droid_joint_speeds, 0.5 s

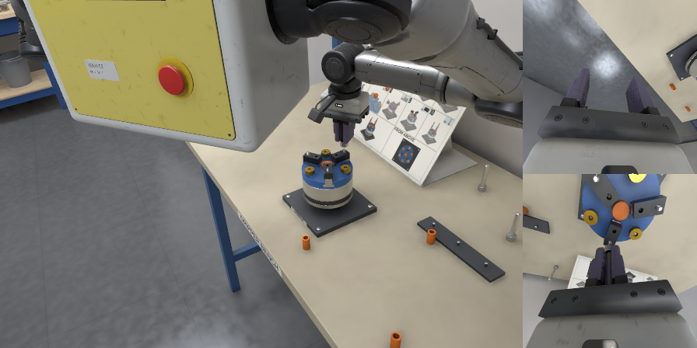R joints 48 33 -79 113 53 -91 -97, 388 -99 190, 0 0 -100, 11 99 0, 9. L joints 44 60 -74 128 58 -84 65, 348 261 229, 0 0 -100, -1 -100 0, 60. Torso joints 596. Base. Camera -427 -365 698, 70 43 -58, 45 -88 -11

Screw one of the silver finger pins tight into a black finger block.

[-0.02, -0.01, -0.02, -0.04, -0.03, 0.04, -0.02, 1.00, 0.00, 0.00, 0.00, 0.00, 0.00, 0.00, 0.00, 0.37, 0.000, 0.000, 0.000, 0.000]
